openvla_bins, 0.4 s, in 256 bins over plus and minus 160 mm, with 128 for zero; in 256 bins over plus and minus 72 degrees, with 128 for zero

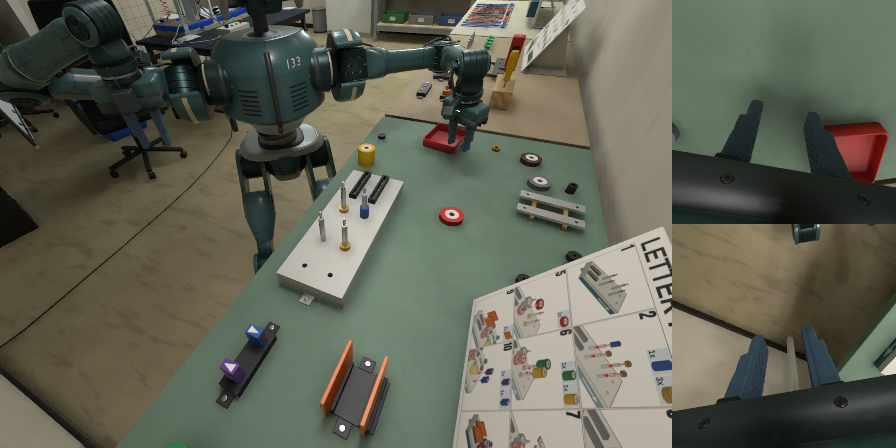R -380 -177 635, 6 71 70, 97 -20 12, 33. L 343 -226 843, 15 65 74, -53 -58 62, 40. Base. Camera 542, -5 -71 -70

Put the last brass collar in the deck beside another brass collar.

128 128 128 128 128 128 77 194 108 165 129 111 107 94 128 128 128
